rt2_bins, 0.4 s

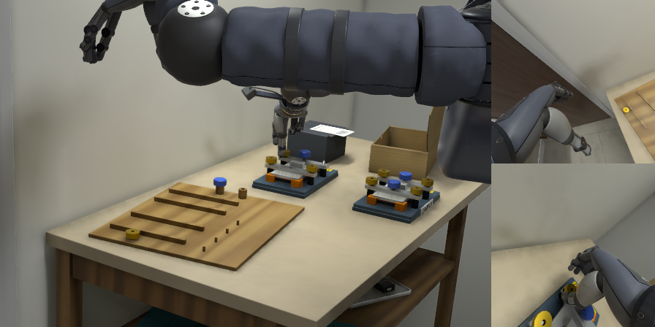R 531 -660 67, 7 -19 -98, 32 -93 20, 44, tips 14 15 125, 24 73 126, 7 74 125, -10 40 66, -21 39 59. L 610 -2 358, 0 0 -100, -100 0 0, 96, tips 15 12 123, 21 -106 124, 4 -106 125, -13 -107 122, -28 -104 102. Base. Camera 72 1142 578, 28 -92 -29, -95 -30 6

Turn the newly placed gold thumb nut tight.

0 126 103 128 128 128 128 159 128 130 128 128 128 128 128 128 128 128 128 128 128 128 128 128 128 128 128 128 128 0 128 128 128 128 128 128 128 128 128 128 128 128 128 128 128 128 128 128
